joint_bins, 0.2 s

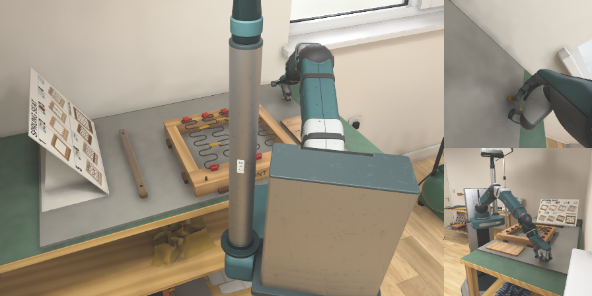R joints -7 57 66 16 -11, 800 106 20, 8 -10 -99, 96 28 5, 1, tips 18 33 107, 19 54 109, 7 43 74. Torso joints 569. Base. Camera -625 102 830, 78 15 -61, 19 -98 -1

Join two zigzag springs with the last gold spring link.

128 124 129 130 128 1 128 128 128 128 127 127 128 128 125 128 128 128 128
